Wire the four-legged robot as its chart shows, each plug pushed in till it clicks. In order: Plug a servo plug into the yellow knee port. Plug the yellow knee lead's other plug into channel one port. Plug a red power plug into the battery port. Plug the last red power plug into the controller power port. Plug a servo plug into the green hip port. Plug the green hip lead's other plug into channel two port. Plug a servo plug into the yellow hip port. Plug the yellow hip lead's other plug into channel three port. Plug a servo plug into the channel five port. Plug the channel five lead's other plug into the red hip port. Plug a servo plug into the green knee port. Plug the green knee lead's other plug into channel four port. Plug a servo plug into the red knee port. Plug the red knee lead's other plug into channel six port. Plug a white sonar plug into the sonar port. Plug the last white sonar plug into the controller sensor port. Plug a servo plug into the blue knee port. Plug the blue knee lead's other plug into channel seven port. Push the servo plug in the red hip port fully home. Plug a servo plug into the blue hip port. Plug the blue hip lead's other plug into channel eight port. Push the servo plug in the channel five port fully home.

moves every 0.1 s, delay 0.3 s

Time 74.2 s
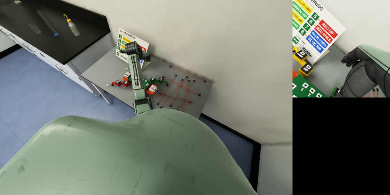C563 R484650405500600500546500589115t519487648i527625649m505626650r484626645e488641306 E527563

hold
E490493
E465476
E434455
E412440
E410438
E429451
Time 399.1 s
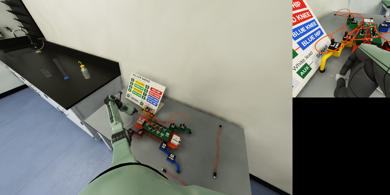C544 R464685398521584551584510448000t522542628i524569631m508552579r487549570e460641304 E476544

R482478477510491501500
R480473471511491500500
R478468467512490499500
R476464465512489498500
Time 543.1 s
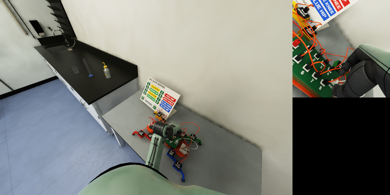C544 R545679328523595479567500575015t520532649i521580650m508552589r486548580e491669247 E476544

R500500500t500502500i500501500m500500501r500500499
hold
Ri499505501r500500501
hold
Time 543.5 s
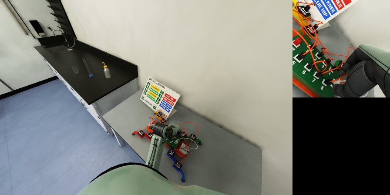C544 R545681328523595479567500575009t520535648i521575650m508552589r486548580e491669245 E476544

hold
hold
hold
R500506500
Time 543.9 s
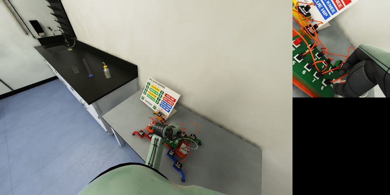C544 R545681328523595479567500575010t520535649i521577650m508552590r486548580e491669245 E476544

R500513500
R499515500
R499513500
R500511500
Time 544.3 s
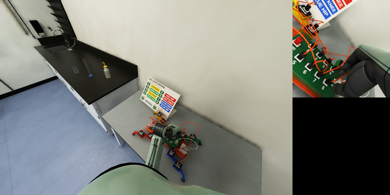C544 R545683328523595479567500575010t520535649i521577650m508552590r486548580e491669245 E476544

R500509500
R500506500
R500503500
hold
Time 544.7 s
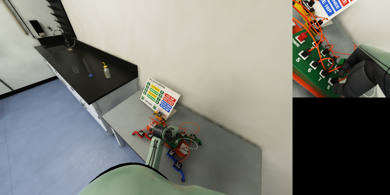C544 R545688329523595479567500575010t520535649i521577650m508552590r486548580e490669242 E476544

hold
R500500500
hold
hold
hold
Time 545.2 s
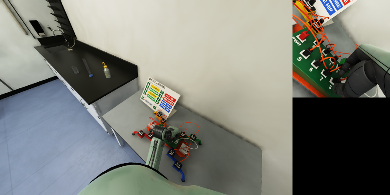C544 R545689329523595479567500575010t520535649i521577650m508552590r486548580e490669241 E476544

Rt500503500i500498500
Rt500506500i500495500
hold
Rt500505500i501495500
